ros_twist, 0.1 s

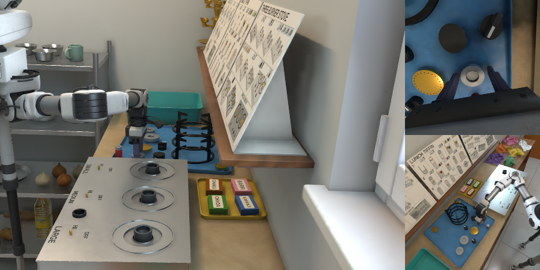R 619 118 24, 1 -1 -100, -8 -100 1, 66. Base. Camera 767 -1458 667, 5 94 -33, 100 -4 5

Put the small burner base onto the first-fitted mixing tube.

twist: {linear: {x: -0.002, y: 0.009, z: 0.001}, angular: {x: 0.00, y: 0.00, z: 0.09}}
gripper: {position: 0.026}
cmd_vel: {linear: {x: 0.000, y: 0.000}, angular: {z: 0.00}}
